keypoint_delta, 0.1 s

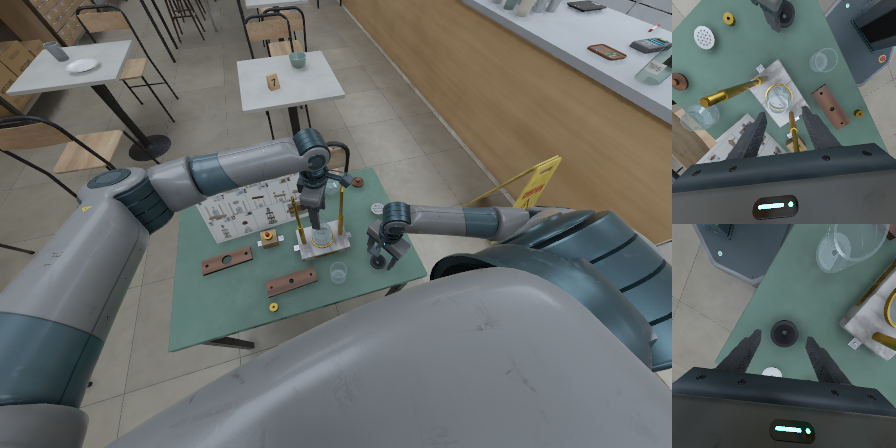R 157 751 315, 0 100 -1, -68 0 73, 84. L -54 589 387, 0 100 1, -18 1 -98, 66. Base. Camera 803, 0 86 52, 100 0 0

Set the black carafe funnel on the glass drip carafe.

R499501499501500501501500501 L487490433504499492498501502 B500500500
